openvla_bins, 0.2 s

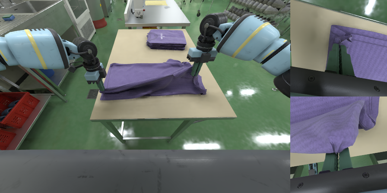R 259 -122 518, 1 72 69, 100 -3 3, 5. L -234 -45 538, 0 69 72, -3 -72 69, 2. Base. Head 0 55. Camera 1290, 0 -57 -82

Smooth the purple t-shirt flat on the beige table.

129 141 114 120 128 128 0 128 135 121 132 128 128 11 128 128 128 128 128
